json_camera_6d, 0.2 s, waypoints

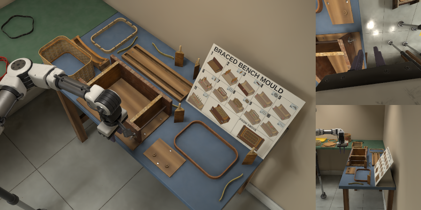R -155 111 1231, 0 54 84, -56 70 -44, 30. Base. Camera 1264, -1 -54 -84
{"arm": {"position": [-0.155, 0.111, 1.231], "rotation": [0.826, 0.474, -0.306, -0.564, 0.698, -0.442], "gripper": 0.030}, "base": [0.000, 0.000, 0.000]}

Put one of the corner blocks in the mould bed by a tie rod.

{"arm": {"position": [-0.155, 0.111, 1.231], "rotation": [0.826, 0.473, -0.306, -0.563, 0.699, -0.442], "gripper": 0.030}, "base": [0.011, 0.003, -0.004]}
